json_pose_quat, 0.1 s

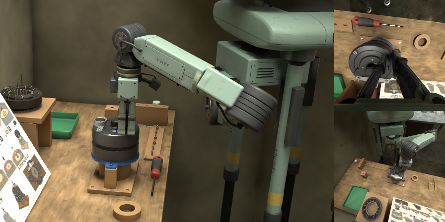R 545 46 181, 0 0 -100, 31 95 0, 14. Base. Camera 953 1372 768, -34 -87 -36, -94 34 6
{"arm": {"position": [0.545, 0.046, 0.181], "rotation": [0.002, 0.156, 0.988, 0.000], "gripper": 0.014}, "base": [0.000, 0.000, 0.000]}

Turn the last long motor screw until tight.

{"arm": {"position": [0.546, 0.050, 0.180], "rotation": [0.002, -0.087, 0.996, 0.000], "gripper": 0.023}}
